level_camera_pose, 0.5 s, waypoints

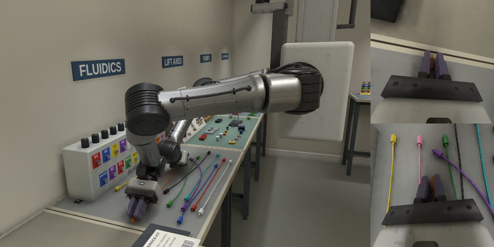R -28 466 1135, 26 57 78, 95 0 -32, 13. L -162 466 735, -26 57 -78, -95 0 32, 13. Base. Camera 494, -1 25 97, 100 2 0
R493616534526557578595500468013 L459616434474557422405500532013 B500500500

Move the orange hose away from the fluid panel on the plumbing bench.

R493617534526557578595500468026 L459618434474557422405500532028
